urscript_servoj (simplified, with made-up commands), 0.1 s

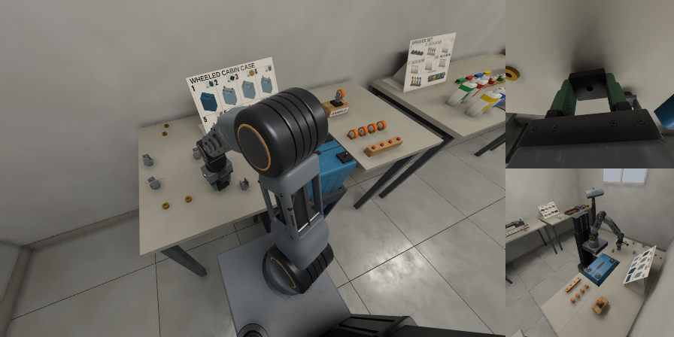R joints -17 15 123 0 42 -2, 414 109 35, 0 1 -100, 32 -95 0, 49. Torso joints 392. Base. Head -22 52. Camera 10 138 612, 57 -23 -79, -38 -93 0
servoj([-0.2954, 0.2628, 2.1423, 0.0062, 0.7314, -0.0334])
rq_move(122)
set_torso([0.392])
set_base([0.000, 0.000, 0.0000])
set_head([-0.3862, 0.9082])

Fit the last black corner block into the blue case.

servoj([-0.2759, 0.1652, 2.1246, 0.0055, 0.8458, -0.0390])
rq_move(148)
set_base([0.000, 0.000, -0.0002])
